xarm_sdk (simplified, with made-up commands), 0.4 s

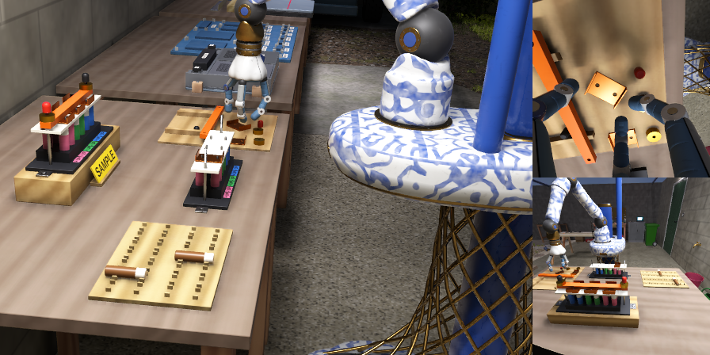R 428 -201 47, 0 0 -100, -74 67 0, 53, tips 0 -65 146, 17 10 147, -16 10 147. Base. Camera 265 1389 557, 6 -92 -39, -99 -9 5
arm.set_servo_cartesian([427.7, -201.4, 46.6, -179.9, -0.2, -132.2])
arm.set_gripper_position(317)
arm.move_thumb(0.0, -65.2, 146.3)
arm.move_index(16.7, 9.6, 146.8)
arm.move_middle(-16.5, 9.6, 146.6)
base.move(0.0, 0.0, 0.0)

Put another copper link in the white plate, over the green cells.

arm.set_servo_cartesian([427.3, -202.0, 26.2, -179.9, -0.2, -132.7])
arm.set_gripper_position(318)
arm.move_thumb(0.0, -65.9, 146.7)
arm.move_index(16.7, 9.5, 147.4)
arm.move_middle(-16.6, 9.6, 146.6)
base.move(0.0, 0.2, 0.0)
